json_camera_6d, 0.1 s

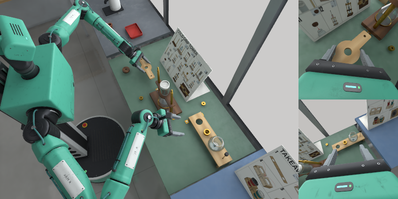R 140 122 917, 81 22 55, 11 85 -51, 74. L -24 -240 1457, 71 59 38, -45 80 -40, 78. Base. Camera 1215, -8 -49 -87
{"right": {"position": [0.140, 0.122, 0.917], "rotation": [0.575, -0.472, -0.668, 0.113, 0.855, -0.507], "gripper": 0.074}, "left": {"position": [-0.024, -0.240, 1.457], "rotation": [0.538, -0.117, -0.835, -0.452, 0.796, -0.403], "gripper": 0.078}, "base": [0.000, 0.000, 0.000]}

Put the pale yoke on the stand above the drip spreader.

{"right": {"position": [0.140, 0.123, 0.917], "rotation": [0.575, -0.472, -0.668, 0.113, 0.855, -0.506], "gripper": 0.074}, "left": {"position": [-0.041, -0.219, 1.415], "rotation": [0.526, -0.117, -0.842, -0.460, 0.793, -0.398], "gripper": 0.069}, "base": [0.000, 0.000, 0.000]}
